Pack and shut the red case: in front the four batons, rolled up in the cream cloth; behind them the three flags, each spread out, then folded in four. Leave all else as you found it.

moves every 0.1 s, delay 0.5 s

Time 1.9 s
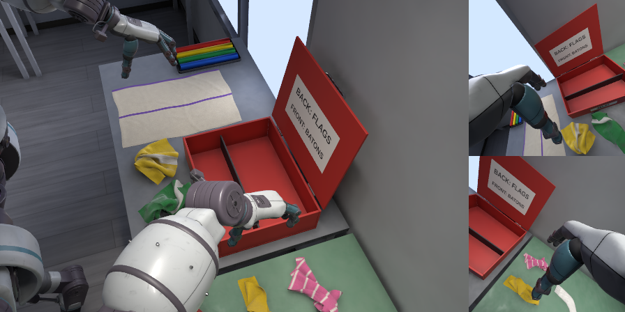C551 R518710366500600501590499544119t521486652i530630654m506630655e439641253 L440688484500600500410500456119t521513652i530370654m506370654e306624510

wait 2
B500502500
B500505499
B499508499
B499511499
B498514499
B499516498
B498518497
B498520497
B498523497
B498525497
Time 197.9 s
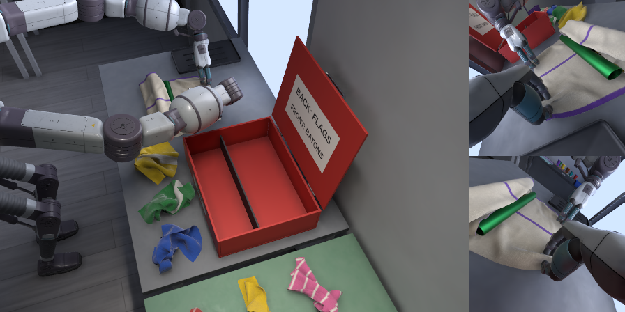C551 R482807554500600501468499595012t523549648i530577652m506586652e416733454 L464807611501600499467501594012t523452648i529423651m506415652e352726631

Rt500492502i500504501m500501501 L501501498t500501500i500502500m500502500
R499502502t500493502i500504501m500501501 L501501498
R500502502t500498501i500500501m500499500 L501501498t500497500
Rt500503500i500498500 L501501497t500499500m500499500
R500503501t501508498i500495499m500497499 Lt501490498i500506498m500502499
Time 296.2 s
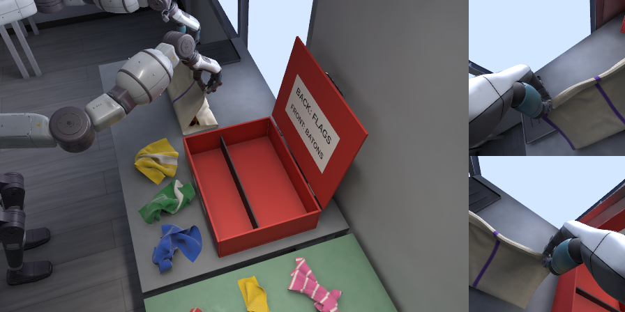C551 R474765547488599496594512533000t522553651i530571654m506567652e381724454 L451765615488599496406488468000t523448652i529430655m506437651e318710619

R505498502501500497500 L506498502501500497500
hold
R501500500
hold
hold
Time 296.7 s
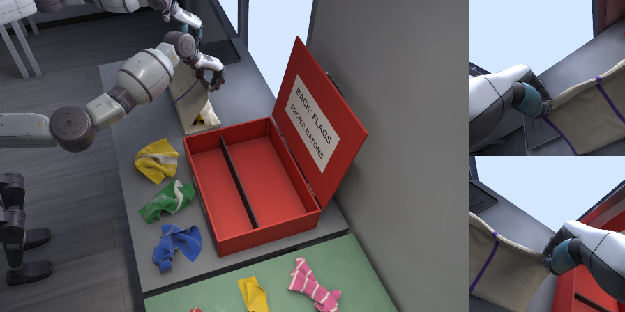C551 R477764549493600497594507533000t522553651i530571654m506567652e381723455 L454764616493600498406493468000t523448652i529430655m506437651e318709619

hold
hold
R499500499 L499499500
hold
hold
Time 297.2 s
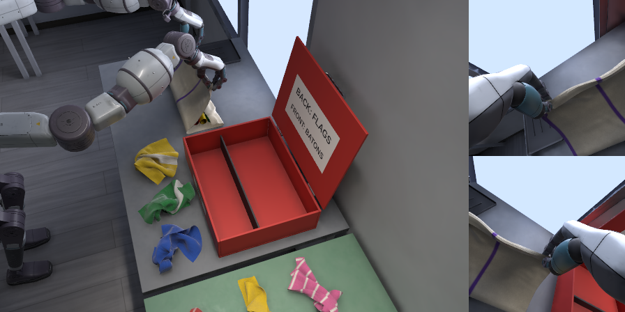C551 R478763549495600498594505533000t522553651i530571654m506567652e381723455 L455763616495600499405495468000t523448652i529430655m506437651e318709619

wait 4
R499508500 L500509500500500499500
R499517500501500498500 L499518500500500498500
R500525500501500497500 L499525500501500497500
R501525500502500496500 L500524501502500496500
R501524501502500495500 L502524501502500495500
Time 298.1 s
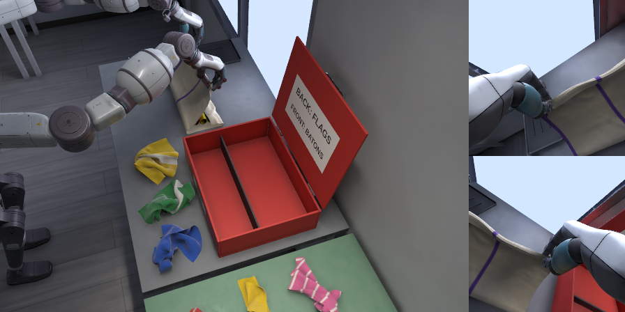C551 R478764549495600498594505533000t522553651i530571654m506567652e381723454 L455763616495600498405495468000t523448652i529430655m506437651e318709619

R503523501502500495500 L503524501501500495500
R507523503502500495500 L507523502501500495500e500510499
R511524503502500495500 L510524503502500495500
R512525504502500495500 L513525504502500495500
R514526504502501495500e498509508 L514525505502500495500i500521491
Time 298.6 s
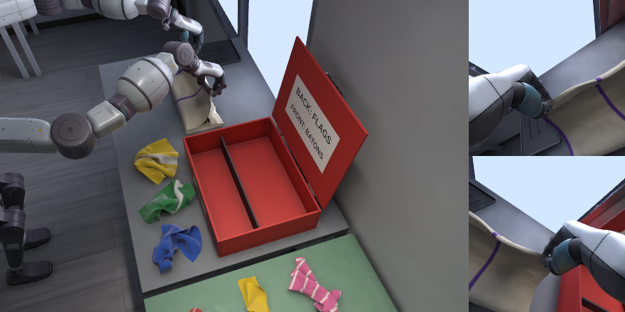C551 R478774549501600500594499533000t522553651i530571654m506567652e381730451 L455774617501600500405501468000t523448652i529430655m506437651e316715621

R514524506502500495500 L514524505502500495500
R513524505501500495500 L513524505502500495500
R512523505501500496500 L512523504501500496500t502476489
R511523504501500497500 L511523504501499497500
R510522504501500497500 L510522503501500497500
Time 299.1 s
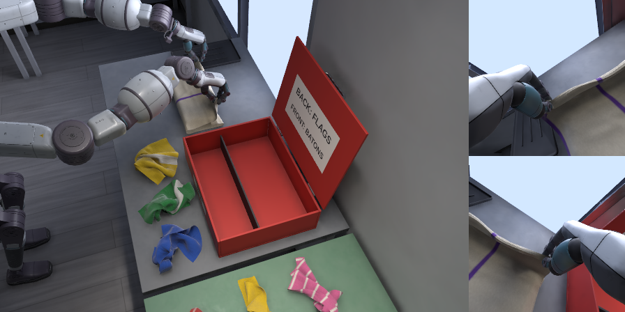C551 R484786551509600503594491532000t522553651i530571654m506567652e379736452 L461786618509600503406509468000t523448652i529430655m506437651e317722619

R509520502501500497500 L509521503501500497500
R506519502 L507519502e506508489
R505516502 L505516501
R503511501 L502510502
hold
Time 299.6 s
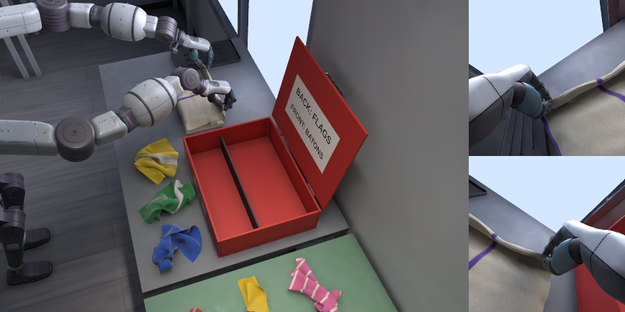C551 R490797553515599505593485532000t522553651i530571654m506567652e377740459 L467797621515599505407515468000t523448652i529430655m506437651e321729612

hold
hold
hold
hold
R501500500t502521491 L501501500i500521492
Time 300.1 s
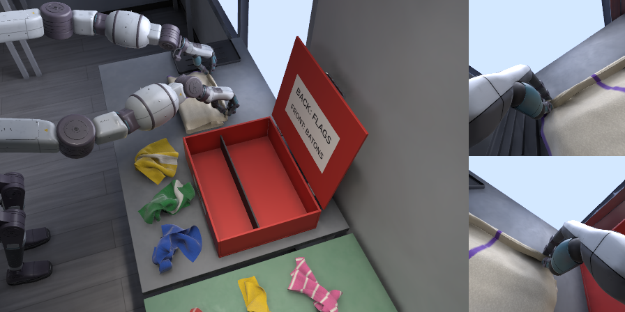C551 R492804554516599505593483532000t522553651i530571654m506567652e375743464 L469804621516599505407517468000t523448652i529430655m506437651e323732608

R502500501t501514494i499487495m500499499 L502500500t501484493i500515494m500501500
R502499501t500499500i500497499m499504502 L503500500t500498499i500504498m500494502
R502500501t499491502i500501500m499506502 L503500501t499505502i500500499m500493503
R502500500t499486503i500505501m500509503 L502500502t499511502i500496500m500489503
R503500501t500482502i500511501m500510501 L502499501t499515501i500491500m500490501
R503499501t500486501i500511501m500511501 L502499501t499514500i500489500m500489500
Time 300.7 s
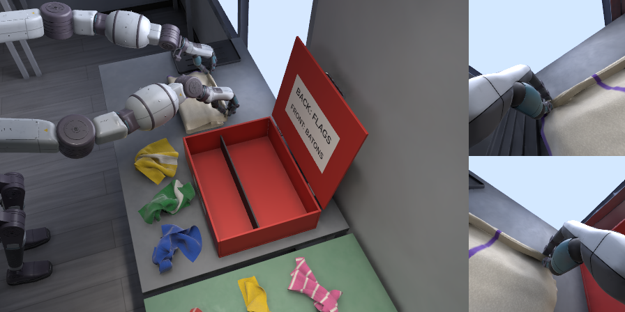C551 R493804554516599505593483532000t522553651i530571654m506567652e375742464 L470804621516599505407517468000t523448652i530430655m506437652e324732608

R502499502t500493500i500507500m500507500 L503499500i500492500
R502499501 Lt500504500
R502498501t500501500i500499500m500499500 L503498500t501500500
R502494500t500498500i500502500m500502500 L502494501t500503500i500497500m500496500
R501489501t500496500i500504500m500505500 L502489501t500504500i500496500m500495500
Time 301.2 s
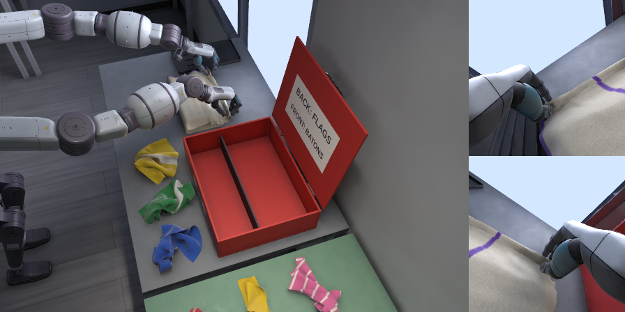C551 R494804554516599505593483532025t521535653i530580655m506580655e375741467 L471803622516599505407517468020t521463653i530422654m506422654e325732606

R502486500 L501486501
R501487500i500503500 L501486501
R501492500 L501491500
R500497500
hold
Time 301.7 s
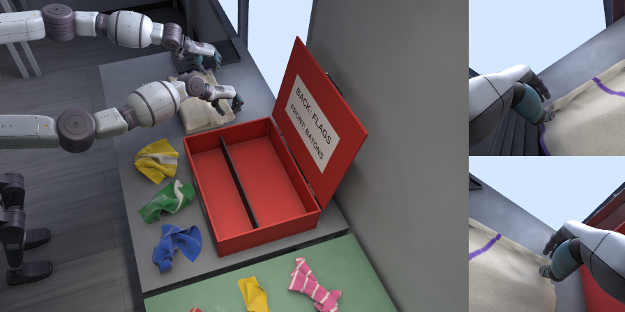C551 R495802555516599505593483532033t521531653i530584655m506585655e375740468 L472801622516599505407517468032t521468653i530416654m506415654e326732605

hold
hold
R494490500500499501500t500497500i500502500m500502500 L495490495500501501500t500504500i500496500m500497500
R487481500499499503500t500493500i500506500m500506500e506492484 L489482490499502503500t500507500i500493500m500493500
R480478499498498504500t500490500i500509500m500509500 L484478486499502504500t500510500i500490500m500490500
